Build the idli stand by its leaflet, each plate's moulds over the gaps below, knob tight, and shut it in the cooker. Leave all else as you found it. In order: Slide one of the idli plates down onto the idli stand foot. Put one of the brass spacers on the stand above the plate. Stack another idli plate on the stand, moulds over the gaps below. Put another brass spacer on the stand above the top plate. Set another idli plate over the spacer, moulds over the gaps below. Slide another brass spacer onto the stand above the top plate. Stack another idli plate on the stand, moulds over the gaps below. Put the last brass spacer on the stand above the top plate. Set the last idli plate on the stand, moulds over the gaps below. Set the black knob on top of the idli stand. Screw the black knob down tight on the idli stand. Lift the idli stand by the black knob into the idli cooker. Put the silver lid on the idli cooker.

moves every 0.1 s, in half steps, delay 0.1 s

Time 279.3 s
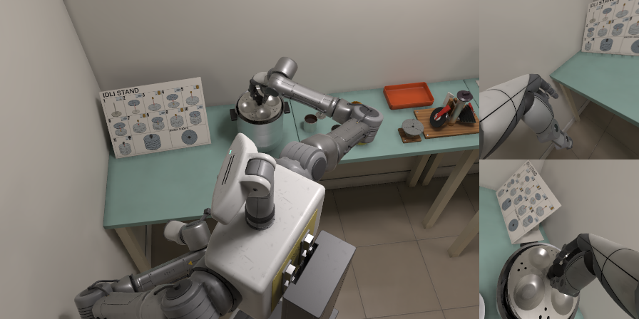C554 R505835566500600499428501569023t515531633i526572635m505569635r489546560e588789488 L432853429509597525594500466061t510501634i516397636m507453580r489456571e386804349

R500540496t502538483
R502530495t501533487i497482494m501483492
R500516496t500515496i499492498m501492497
R502506495t500499500i500501500m499500500
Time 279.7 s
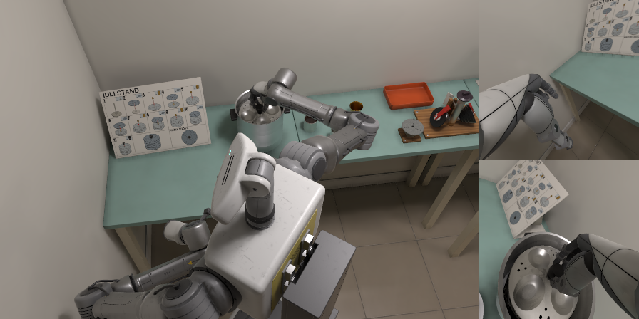C554 R505844566500600499428500569024t515531633i526572635m505569635r489546560e586793487 L432853429509597525594500466061t510501634i516397636m507453580r489456571e386804349

Rm499500500
R502496495i499501500m500501500
Rt500500499i499500500
Rt500498500i500502500m500502499
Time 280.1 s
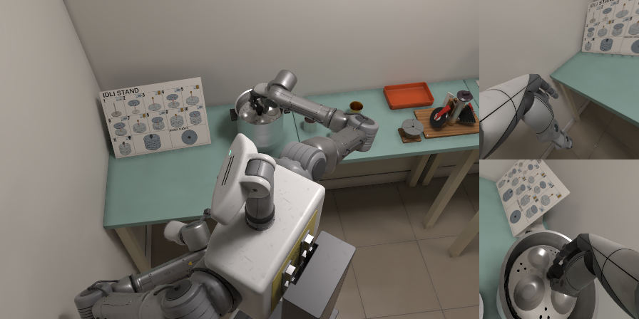C554 R505845565500600500428500569028t515529633i526574635m505571636r489546560e586793486 L432853429509597525594500466061t510501634i516397636m507453580r489456571e386804349

R501488497t499494500i500506500m500506499r500499503
R500474496t499491500i500510499m501511499r500499506
R502454490t499491501i499509500m502511500r500499506
R503440483500498500500t500498501i499501500m502502501r500499506
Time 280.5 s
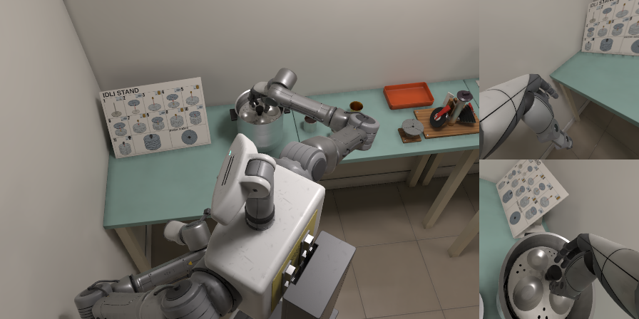C554 R505842565500600500428500569043t514522633i526582635m505580635r489545564e586792487 L432853429509597525594500466061t510501634i516397636m507453580r489456571e386804349

R504440462498494501500t500498501i500501501m501501501r500499505
R505452437496492502500t500498500i500501500m500502500r500499504
R506466412495490503500i500502500
R506476399495490503500
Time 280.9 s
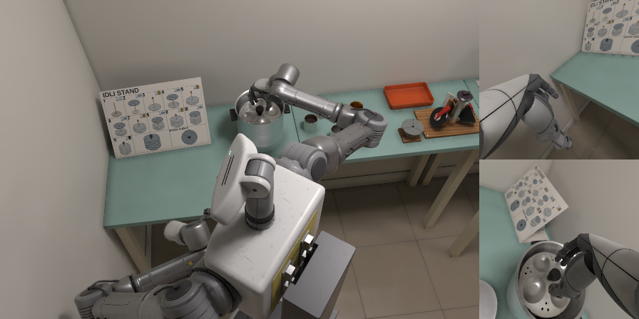C554 R505831554499600498425500566051t513518634i526585636m507584635r489544571e594786483 L432853429509597525594500466061t510501634i516397636m507453580r489456571e386804349

R507482392495488503500
R506484390493488504500
R506490394493488504500
R507500401493488504500
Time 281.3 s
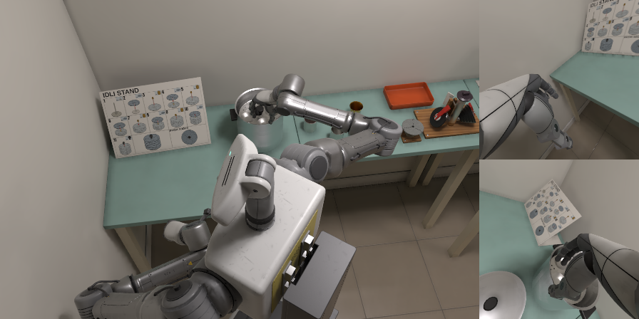C554 R507828533497600495420501560052t513517634i526585636m507585635r489544571e602786473 L432853429509597525594500466061t510501634i516397636m507453580r489456571e386804349

R505526415493486504500
R505554433493486504500
R504578449493488504500
R502592459494488505500
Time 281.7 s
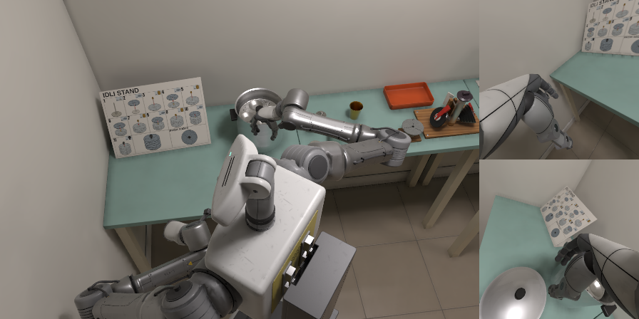C554 R507837519495599490415501552052t513517634i526585636m507585635r489544571e606789464 L432853429509597525594500466061t510501634i516397636m507453580r489456571e386804350

R502600463495488504500
R503600465495488504500
R503596465495488503500
R504590467495490503500
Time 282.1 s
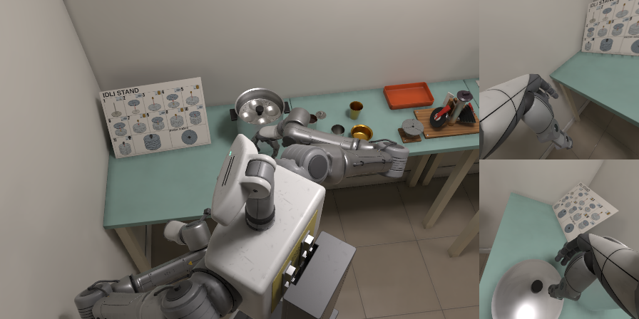C554 R508858512494599486411501545052t513517634i526585636m507585635r489544571e605796458 L432853429509597525594500466061t510501634i516397636m507453580r489456571e386804350

R503572474496492502500
R502548481499494503500
R501522488
R501508493
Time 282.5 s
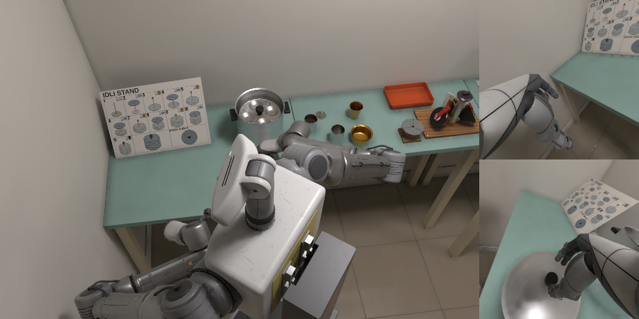C554 R508869508493598484409500540052t513517634i526585636m507585635r489544571e603799457 L432853429509597525594500466061t510501634i516397636m507453580r489456571e386804350

R501500497500500500500
hold
hold
hold
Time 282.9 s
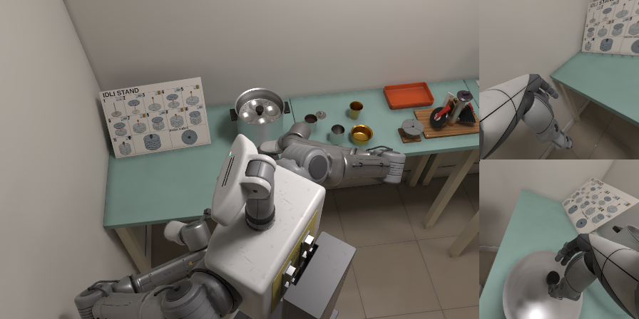C554 R508870508493598484409500540052t513517634i526585636m507585635r489544571e603800456 L432853429509597525594500466061t510501634i516397636m507453580r489456571e386804350

hold
hold
R502498499
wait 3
R501504497t501503500i500497500m500498500
R501512497t500504500i500498500m500499500
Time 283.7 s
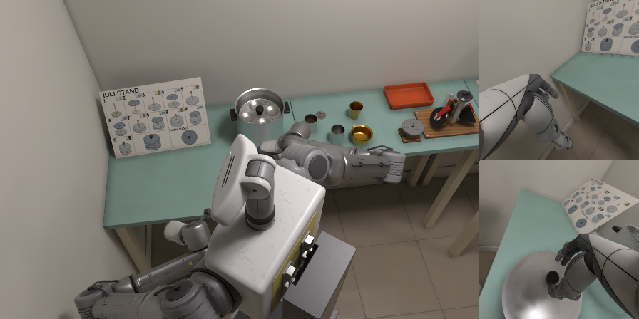C554 R508870508493598484409500540052t513517634i526585636m507585635r489544571e603800456 L432853429509597525594500466061t510501634i516397636m507453580r489456571e386804350

R501522497t501515498i499493499m500494499r500500499
R502526499t500502500i500498500m500498500r500500501
R501528497t500506499i500496499m500496499r500499500
R501524497t499497501i501500501m500500501r500500501
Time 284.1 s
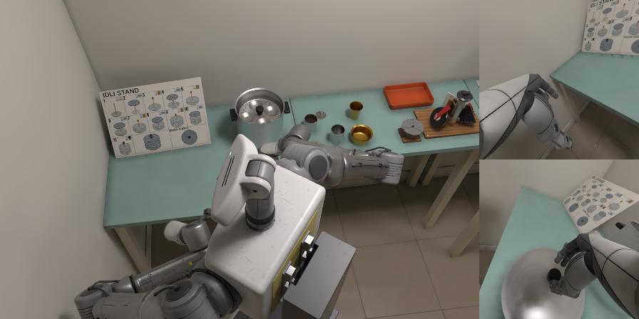C554 R508875508493598484409500540039t514525634i525580635m506581635r489544571e602802456 L432853429509597525594500466061t510501634i516397636m507453580r489456571e386804350

R503518496t500502501i500496501m500497501
R501510497t500502501m500496501
R501504497t501504500i500493500m500495500
Rt501505500i500492500m500495500
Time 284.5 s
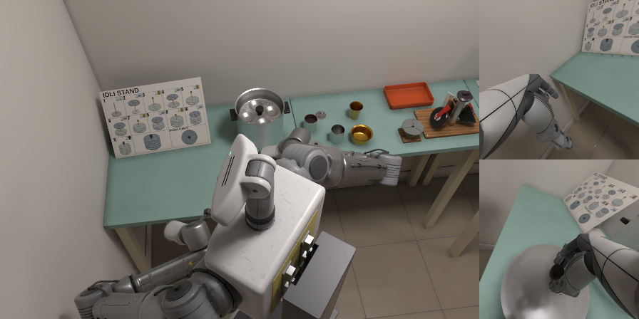C554 R508879508493598484409500540033t515527634i525576636m506577636r489544571e601803456 L432853429509597525594500466061t510501634i516397636m507453580r489456571e386804350

Rt501505500i500493499m500495500
Rt500501500i500498499m500495500
Rt500499500m500495500
Rt501508498i499493499m500497499r500500499
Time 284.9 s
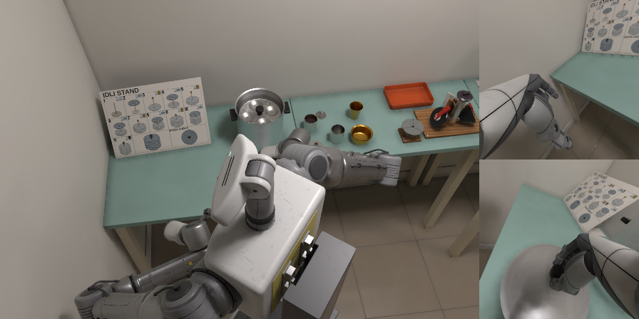C554 R508879508493598484409500540027t515528635i526572635m506572636r489544572e601803456 L432853429509597525594500466061t510501634i516397636m507453580r489456571e386804350

Rt502522493i498488497m500492496r500500497
Rt503528491i498486496m500490495
R501492497t503527491r500500497
R501484497t503527491i498486496m500490496r500500497
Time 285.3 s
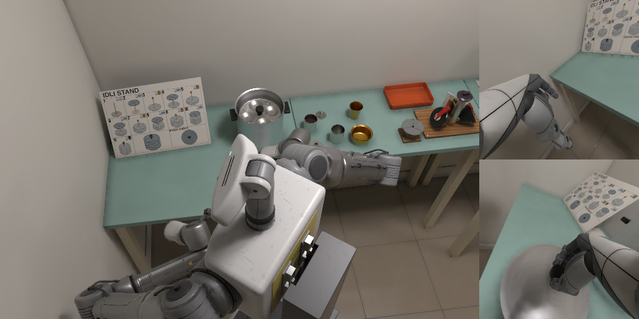C554 R508879508493598484409500540024t515530634i526570636m507571635r489544569e601803456 L432853429509597525594500466061t510501634i516397636m507453580r489456571e386804350

R499474498t503527491m500489496r500500497e503494501
R499466498t503528490i498485495r500500497e505490502
R500462496t503529490i497484495m499488495r500501497e506488504
R501462497t503532488i497482494m499486494r500501497
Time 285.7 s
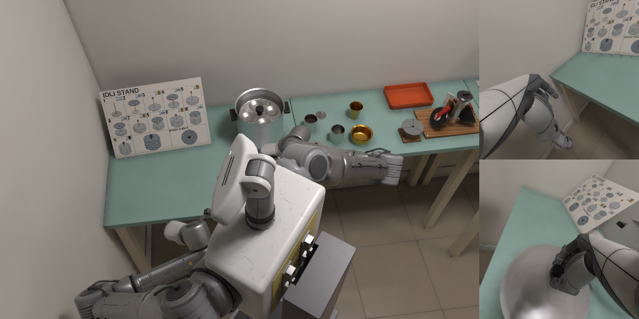C554 R508874508493598484409500540023t515531634i527570636m507571635r489544565e602802456 L432853429509597525594500466061t510501634i516397636m507453580r489456571e386803350

R501470497t504535486i497481493m499485493r500501497
R501480497t504535486
R501488497t504535486r500501498
Rt504535486
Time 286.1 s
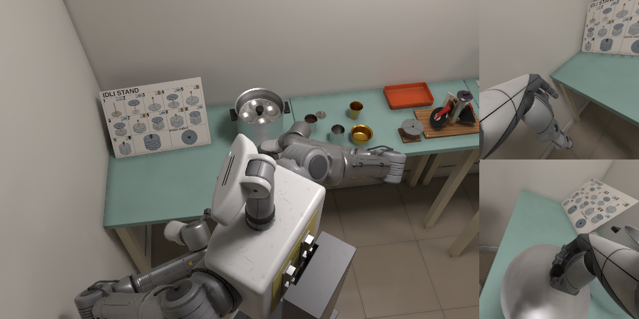C554 R508869508493598484409500541023t515531634i527569636m506571635r489545562e604799456 L432853429509597525594500466061t510501634i516397636m507453580r489456571e386804350

Rt504535486r500501499
Rt504535486
Rt504535486
Rt504534486
R499494498t504534486
R499482498t504534486
R501462497t504534486
R501434497t504534486
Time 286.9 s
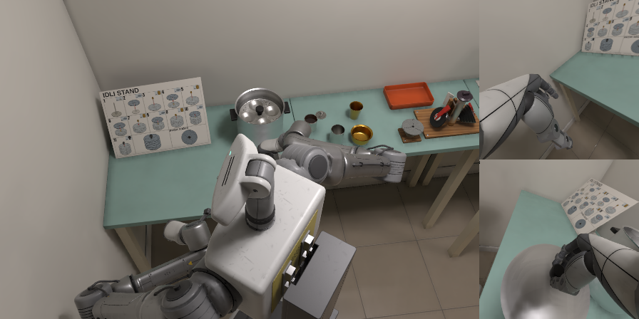C554 R508867508493598484409500540023t515531634i527569636m506571635r489546560e605797457 L432853429509597525594500466061t510501634i516397636m507453580r489456571e386804350

R501410497t504534486
R499396498t504534486
R500390500t504534486
R500386500t504534486e517442525
